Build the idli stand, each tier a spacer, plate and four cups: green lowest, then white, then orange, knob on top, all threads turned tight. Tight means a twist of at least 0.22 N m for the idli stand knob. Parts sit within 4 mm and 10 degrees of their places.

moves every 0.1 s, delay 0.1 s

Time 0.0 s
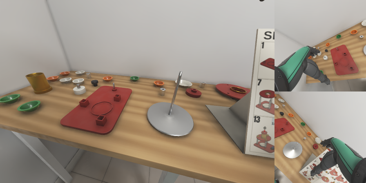C531 R555482294500600500494500600096t515488623i521606624m504606625r487607622l472604602e607497245 L451479303500600500505500400096t515512623i521394624m504394625r487393622l472396602e402490244 E497507

hold
Lm500502500
Li498500500m500519499r500511501l500502501
Li496500500m500544485r500542494l502524507
Li495500500m502555462r502564467l506554496
Lm502542456r503552448l507562468
Li498500500m502519468r502523455l504538454
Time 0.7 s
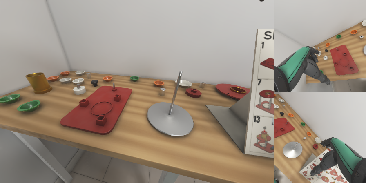C531 R555482294500600500494500600096t515488623i521606624m504606625r487607622l472604602e607497245 L451479303500600500505500400076t515512623i517395624m505447600r488449604l476436606e402490244 E497507

Lr501503475l502512462
Lm500501494l500500484
Lm500500496r500500498l501500495
Rm500498500 Lr500500499
Ri498500500m500481499r500489501l500498501 Lm500500498r500500499
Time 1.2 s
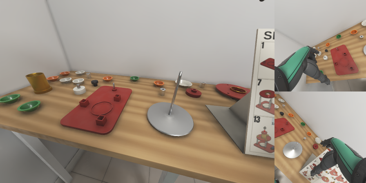C531 R555482294500600500494500600096t515488623i521606624m504606625r487607622l472604602e607497245 L451479303500600500505500400072t515512623i516395624m506457576r490460567l479461561e402490244 E497507

Ri496500500m500456485r500458494l502476507 Ll500500499
Ri495500500m502444462r502436467l506446496
Rm502458456r503448447l507438468
Ri498500500m502482468r502476456l504462454
Rm501496486l502488462
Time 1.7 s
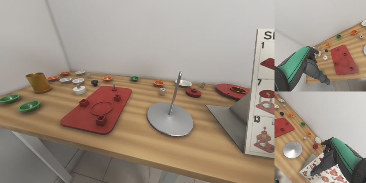C531 R555482294500600500494500600072t515488623i516604624m506545586r490540581l478542587e607497245 L451479303500600500505500400071t515512623i516395624m506457574r490460566l479461560e402490244 E497507

Rm500499494l500500484
Rm500500496r500501495l501500494
R500497499m500500497r500500498 L500497499
R500491497r500500498e500493500 L500491497e502498507
R500484496501500500500r500500498e500486498 L500483496501500500500e502494510
